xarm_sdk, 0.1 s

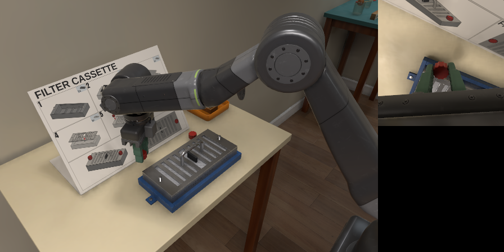R 670 190 930, 0 0 -100, 45 -89 0, 26. Base. Camera 155 560 1496, 54 -59 -60, -74 -67 0
arm.set_servo_cartesian([669.9, 190.4, 929.9, -180.0, 0.2, 27.0])
arm.set_gripper_position(199)
base.move(0.0, 0.0, 0.0)

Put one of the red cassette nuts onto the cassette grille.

arm.set_servo_cartesian([655.5, 193.7, 941.1, -179.9, 0.2, 52.3])
arm.set_gripper_position(116)
base.move(-0.2, 0.2, 0.0)
